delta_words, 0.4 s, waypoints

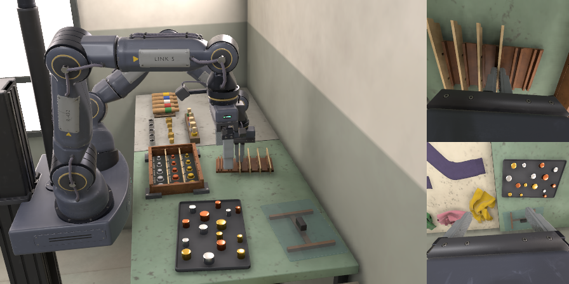R 10 476 955, 0 100 0, -13 0 99, 110. L 73 807 1556, 0 100 0, -100 0 2, 5. Base. Camera 840, -1 43 90, 100 3 0

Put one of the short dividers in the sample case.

L up 3 close 5 B500500500
